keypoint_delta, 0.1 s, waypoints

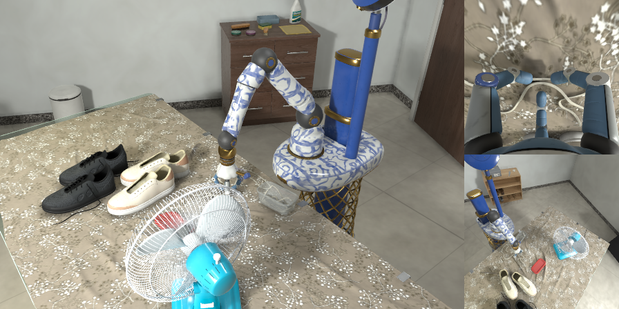R -15 1143 1455, 0 100 1, -87 0 -49, 33, tips 0 -25 133, 21 12 132, -21 12 133. Camera 1154, 0 55 83, 100 0 0

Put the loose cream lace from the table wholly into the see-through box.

R501511500495499497503499502t500500500i500500500m500500500
